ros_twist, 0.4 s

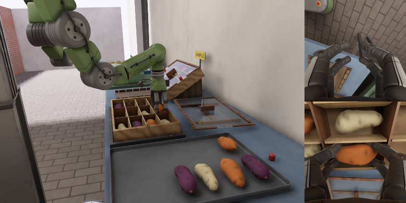R 496 -51 58, 0 0 -100, 26 96 0, 59, tips 19 -35 146, 18 39 146, -18 39 146, -18 -44 146. L 276 540 142, 0 0 -100, -12 99 0, 19, tips 19 17 146, 18 -17 146, -18 -17 146, -18 16 147. Base. Camera 54 -891 398, 42 86 -31, 89 -45 -4

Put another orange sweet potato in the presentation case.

right_twist: {linear: {x: 0.000, y: 0.001, z: -0.022}, angular: {x: 0.00, y: 0.00, z: 0.00}}
right_gripper: {position: 0.061}
right_thumb: {thumb_x: -0.001, thumb_y: -0.030, thumb_z: 0.005}
right_index: {index_x: 0.000, index_y: 0.041, index_z: 0.006}
right_middle: {middle_x: 0.000, middle_y: 0.040, middle_z: 0.006}
right_ring: {ring_x: 0.000, ring_y: -0.037, ring_z: 0.007}
left_twist: {linear: {x: 0.000, y: 0.000, z: 0.000}, angular: {x: 0.00, y: 0.00, z: 0.00}}
left_gripper: {position: 0.019}
left_thumb: {thumb_x: 0.000, thumb_y: 0.000, thumb_z: 0.000}
left_index: {index_x: 0.000, index_y: 0.000, index_z: 0.000}
left_middle: {middle_x: 0.000, middle_y: 0.000, middle_z: 0.000}
left_ring: {ring_x: 0.000, ring_y: 0.000, ring_z: 0.000}
cmd_vel: {linear: {x: 0.000, y: 0.000}, angular: {z: 0.000}}
